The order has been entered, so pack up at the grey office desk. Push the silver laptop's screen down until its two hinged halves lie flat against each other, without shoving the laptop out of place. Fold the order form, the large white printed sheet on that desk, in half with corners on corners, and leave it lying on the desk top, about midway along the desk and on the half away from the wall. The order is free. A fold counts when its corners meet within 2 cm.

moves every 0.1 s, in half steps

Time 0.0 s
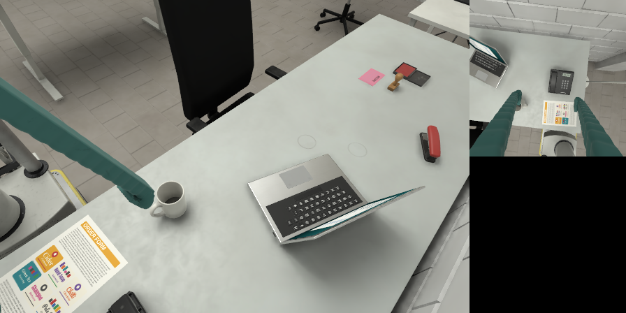C553 R448597282500600500429500430190e332511334

R500500500500500500460
R491512503500500500460
R479530506500500500460
R462552507500498500500
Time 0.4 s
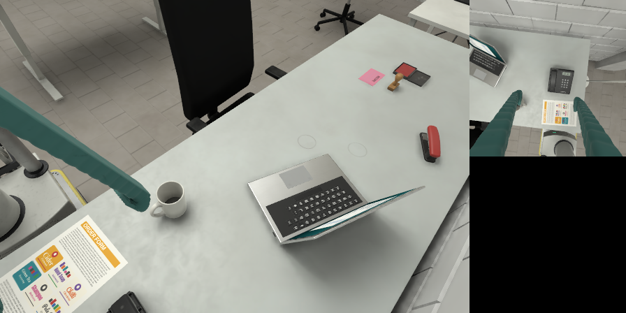C553 R445601283500600500429500430183e330510335

R450570510500498500460
R443582512500498500460
R441584513499498498460
R441586513499498498460
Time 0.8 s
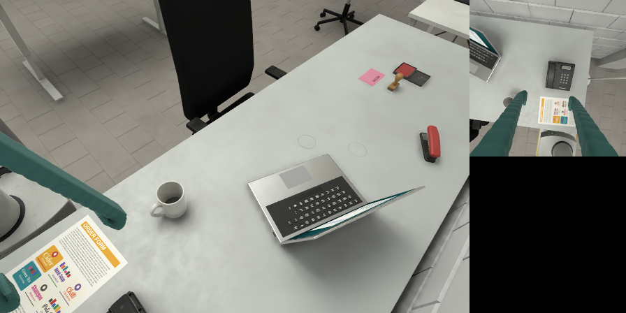C553 R435616285500600500430500428152e319508339

R439584514500498500460
R439586514500498500460
R438586512498498501460
R438584512498498501460
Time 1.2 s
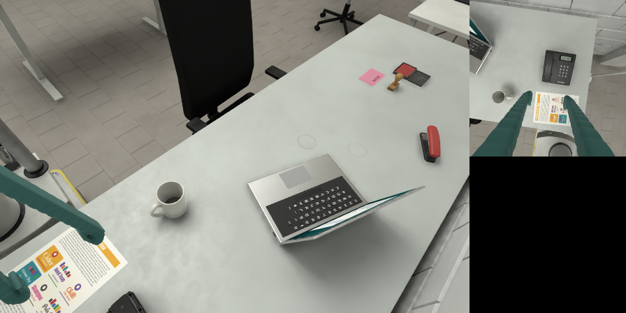C553 R421636288500600500431500427112e308506344

R441586513500498500460
R441586513500498500460
R441586513500498500462
R441586513
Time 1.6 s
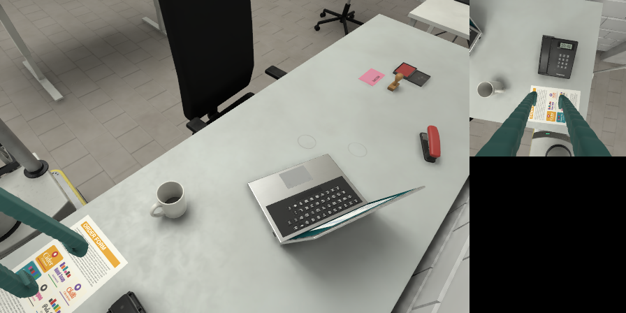C553 R410653291501600500432501427080e302505347

R439586514
R441586513
R440586511499500503500
R443582512
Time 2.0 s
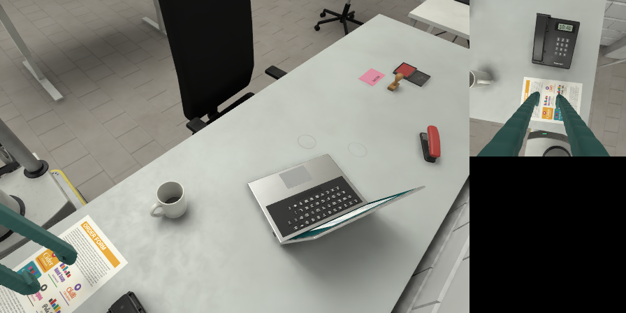C553 R396673294500600500432501426060e298505348

R447578511
R458564509
R470544507
R482524504
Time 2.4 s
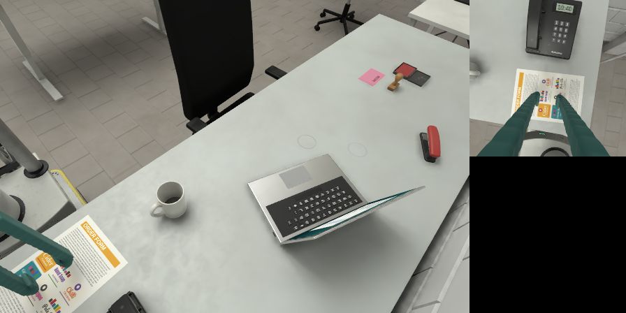C553 R388685296500600500432500426060e298505348

hold
hold
hold
hold
hold
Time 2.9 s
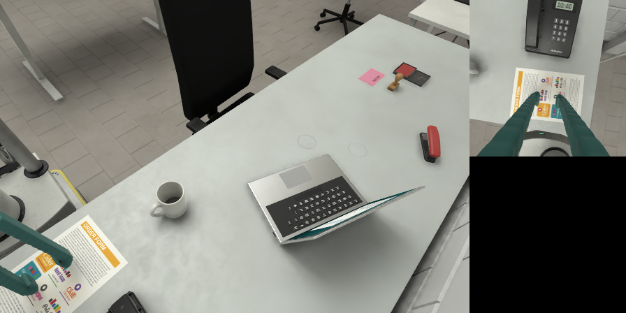C553 R388686296500600500432500426060e298505348

R502504499
R504510499
R506512498
R506510498
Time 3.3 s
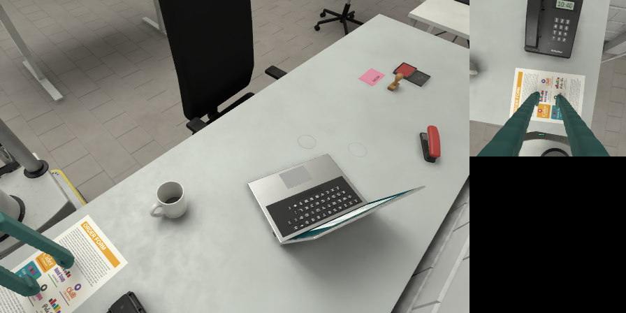C553 R389687295500600500432500426060e299505347

R504510499
R502512499
R500512500
R500512500
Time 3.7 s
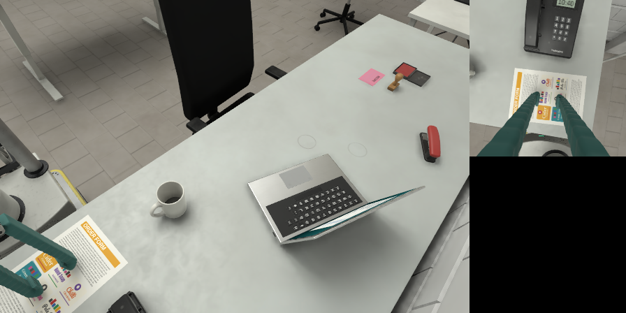C553 R389690295500600500432500426060e302505346

R500510500
R500512500
R498512501
R500512500
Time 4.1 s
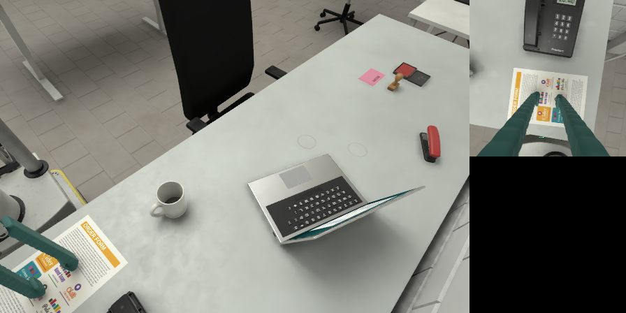C553 R389692295500600500432500426060e303506345

R500512500
R500500500
hold
hold
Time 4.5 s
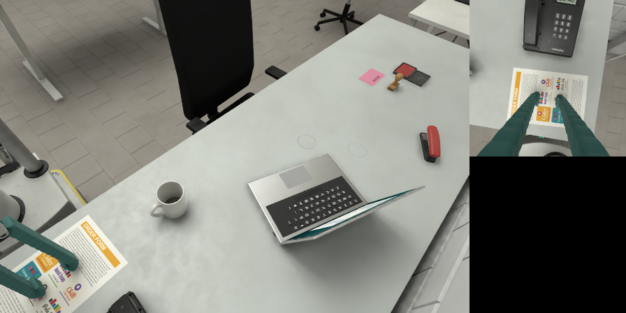C553 R389693295500600500432500426060e303506345

hold
hold
hold
hold
hold
R500502500
R500504500
R500504500500500500494
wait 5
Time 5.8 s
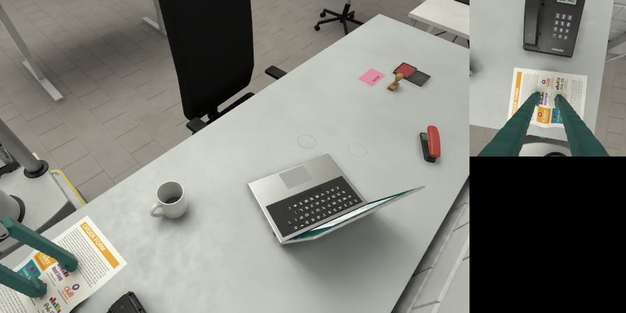C553 R389693295500600500432500426055e303506345

R500504500500500500493
hold
hold
hold
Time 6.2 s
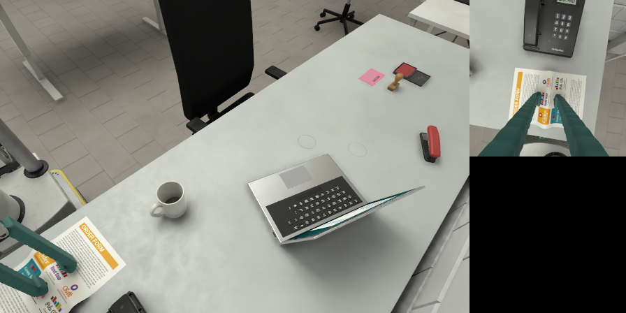C553 R389693295500600500432500426048e303506345

R499506498500500500493
R500504500
hold
hold
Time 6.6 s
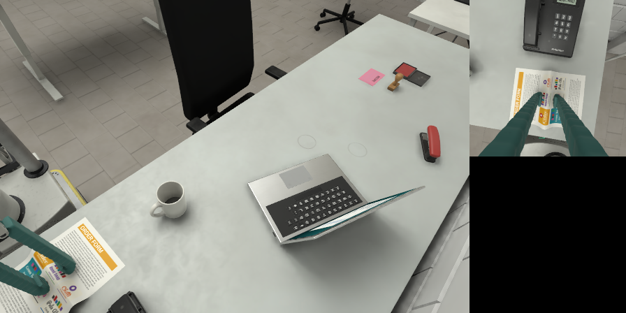C553 R389692295500600500432500426041e303506345

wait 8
R498506501
R498504501
hold
hold
hold
hold
hold
R498506501
hold
R498504501
hold
hold
hold
hold
hold
hold
R500506500
hold
R498504501
hold
hold
hold
hold
hold
hold
hold
R500506500
hold
R500504500
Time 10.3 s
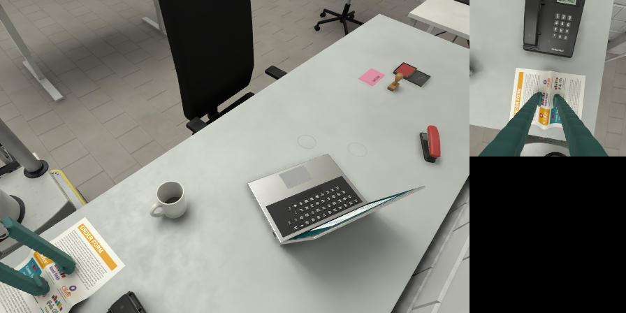C553 R389692295500600500432500426041e303506345

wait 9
R498506501500500500493
R500504500
hold
hold
hold
hold
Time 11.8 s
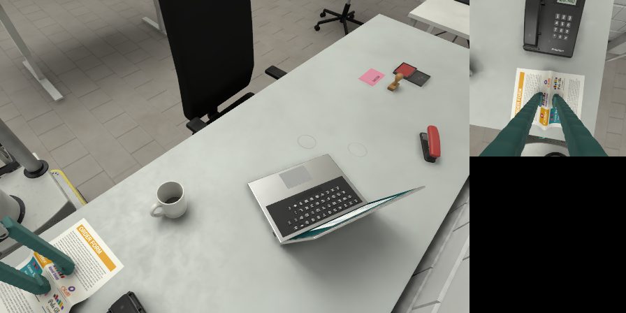C553 R389692295500600500432500426035e303506345

R500506500500500500490
hold
R498506501
R498504501
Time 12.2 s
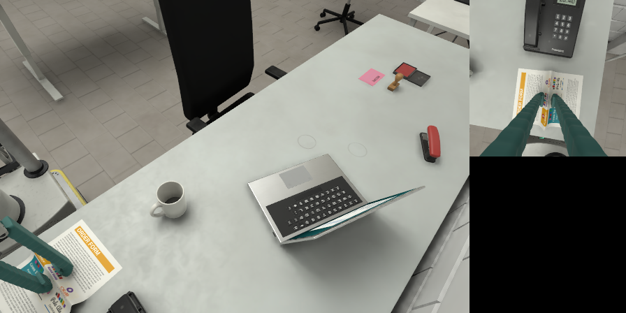C553 R389692295500600500433500426025e303505345

R498504501500500500492
hold
R500504500
R500504500
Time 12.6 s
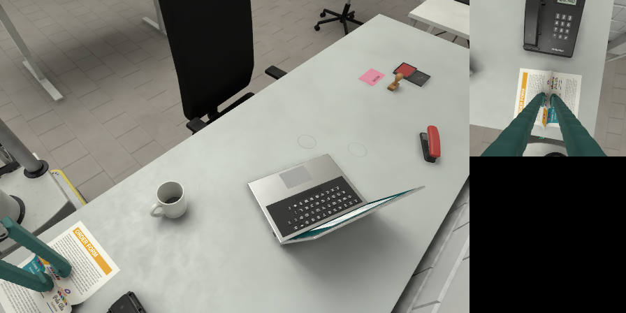C553 R389692295500600500433500426018e303506345

R500504500500500500493
hold
hold
hold
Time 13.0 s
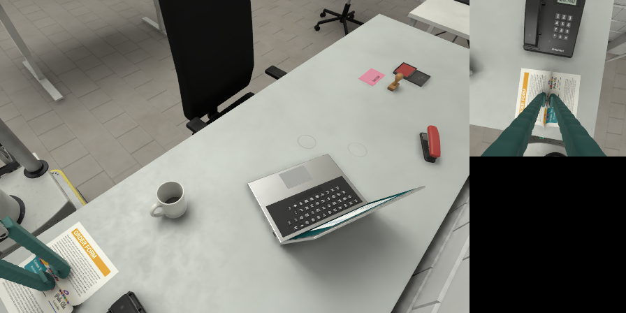C553 R389693295500600500433500426011e303506345

R500504500500500500494
R500504500500500500494
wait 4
R500506500
R500504500
hold
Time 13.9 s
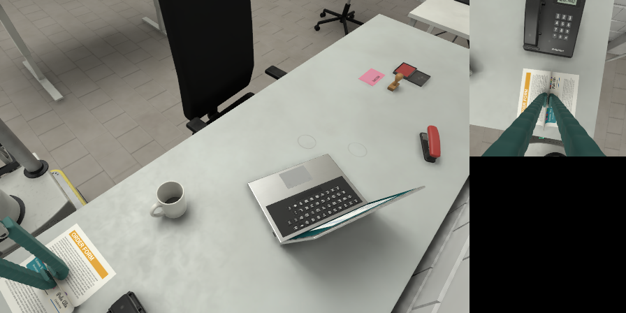C553 R389693295500600500433500426002e303506345

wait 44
R498506501
hold
hold
R498504501500500500506
hold
hold
hold
hold
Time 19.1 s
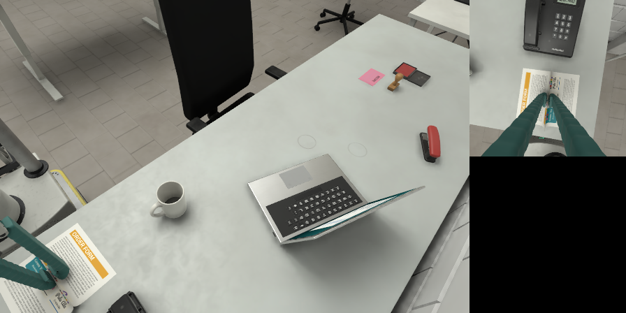C553 R389693295500600500433500426005e303506345

R500506500
R500504500
R500488500
R500466500
R500436500
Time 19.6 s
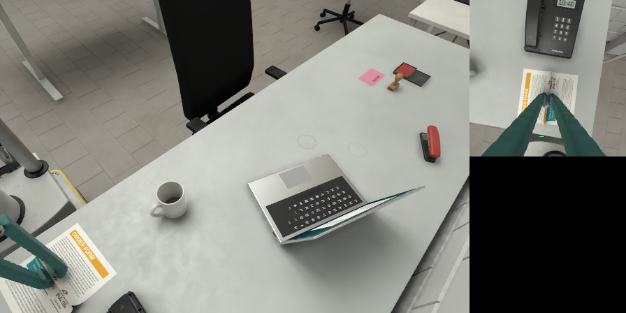C553 R389688295500600500433500426006e301505346

R500416500
R500406500
R500404500
R500408500
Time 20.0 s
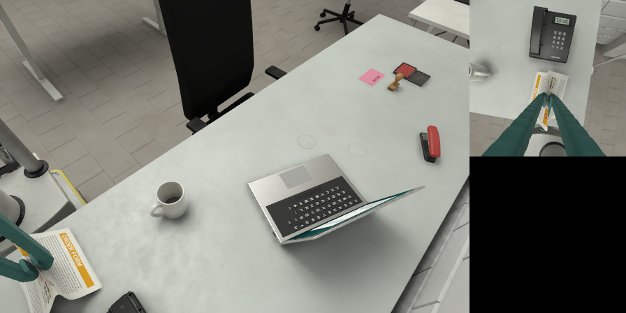C553 R389669295501600499433500426006e290505353

R500416500
R500434500
R500454500
R502476499
